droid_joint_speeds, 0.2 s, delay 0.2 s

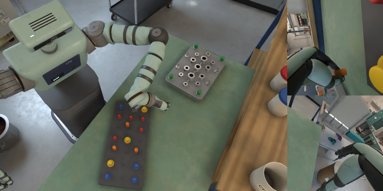R joints 155 95 -93 103 -123 116 -169, 508 -325 334, 0 0 -100, 98 -21 0, 81, tips 13 -10 103, 18 89 104, 3 90 105. L joints 112 61 -97 110 106 -136 123, 571 280 38, -20 68 -71, -96 -27 0, 4, tips 13 -27 104, 13 -50 104, 6 -38 53. Torso joints 102. Base. Camera 845 -125 908, -37 35 -86, 68 74 1

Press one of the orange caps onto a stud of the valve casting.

[0.00, 0.00, 0.00, 0.00, 0.00, 0.00, 0.00, 0.00, 0.000, 0.000, 0.000, 0.000, 0.000, 0.000, 0.000, 0.000, 0.000, -0.05, -0.03, -0.02, -0.01, -0.05, 0.02, 0.03, 1.00, 0.000, 0.000, 0.000, 0.000, 0.000, 0.000, 0.000, 0.000, 0.000, 0.000, 0.000, 0.000, 0.00]
